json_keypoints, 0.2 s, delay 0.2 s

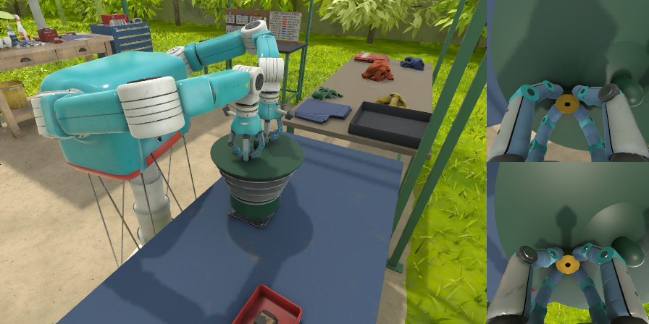R 429 -55 270, 2 -1 -100, 97 24 1, 20, tips 0 -17 122, 17 0 122, 0 17 122, -17 0 122. L 456 69 267, 0 0 -100, 25 -97 0, 21, tips 0 17 122, 17 0 121, 0 -17 122, -17 0 122. Base. Camera 629 -704 679, -26 80 -54, 95 31 1
{"right": {"points": [427.0, -54.4, 390.2, 409.2, -60.2, 270.0, 448.4, -50.5, 270.5], "thumb": [0.0, -16.6, 121.7], "index": [16.6, 0.0, 121.6], "middle": [0.0, 17.2, 121.8], "ring": [-17.0, 0.0, 121.7]}, "left": {"points": [456.0, 69.7, 387.5, 461.2, 49.4, 267.6, 450.9, 88.8, 267.4], "thumb": [0.0, 16.6, 121.7], "index": [17.2, 0.0, 121.4], "middle": [0.0, -17.4, 121.8], "ring": [-16.6, 0.0, 121.7]}, "base": [0.0, 0.0, 0.000]}

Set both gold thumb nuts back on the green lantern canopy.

{"right": {"points": [427.2, -54.7, 388.9, 415.6, -51.1, 268.8, 439.7, -59.4, 268.9], "thumb": [0.0, -3.9, 115.7], "index": [-4.4, -3.0, 109.6], "middle": [1.0, -4.1, 109.5], "ring": [5.9, -3.0, 108.7]}, "left": {"points": [456.5, 70.9, 386.0, 451.9, 58.2, 266.1, 460.2, 82.4, 265.9], "thumb": [0.0, 2.9, 114.3], "index": [-3.9, 1.0, 109.4], "middle": [0.0, 0.8, 112.6], "ring": [5.6, 1.0, 108.6]}}
